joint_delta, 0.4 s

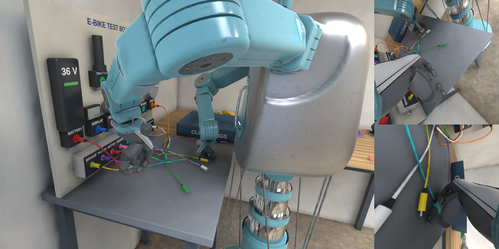R joints 69 5 -122 100 63 -112 145, 261 -142 -1, -38 -38 -85, 70 -71 0, 12, tips 17 28 106, 17 66 107, 6 43 74. L joints 105 70 -123 116 96 -51 -63, 386 312 131, 19 28 -94, 13 94 31, 13, tips 18 -28 106, 18 -66 108, 6 -44 74. Torso joints 338. Base. Camera 119 744 429, 27 -92 -30, -96 -29 4

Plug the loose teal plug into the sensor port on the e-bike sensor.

R499501499500497503501493t501505500i501495500m500501499 L500500500499501500500499t500500500i500500500m500500500 B500500500
